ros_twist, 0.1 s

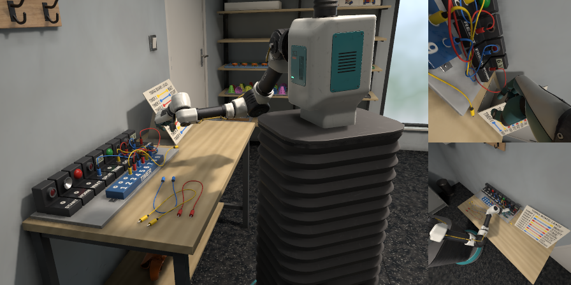R 388 -614 839, -28 -58 -76, 88 -47 4, 14, tips 15 26 125, 15 67 125, 6 44 75, -10 40 66, -22 39 60. Base. Camera 577 883 1307, -25 -91 -34, -96 27 -3

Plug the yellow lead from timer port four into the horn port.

twist: {linear: {x: -0.087, y: -0.123, z: -0.110}, angular: {x: 0.33, y: -0.13, z: -0.48}}
gripper: {position: 0.014}
thumb: {thumb_x: 0.000, thumb_y: 0.000, thumb_z: 0.000}
index: {index_x: 0.000, index_y: 0.000, index_z: 0.000}
middle: {middle_x: 0.000, middle_y: 0.000, middle_z: 0.000}
ring: {ring_x: 0.000, ring_y: 0.000, ring_z: 0.000}
little: {little_x: 0.000, little_y: 0.000, little_z: 0.000}
cmd_vel: {linear: {x: 0.000, y: 0.000}, angular: {z: 0.00}}
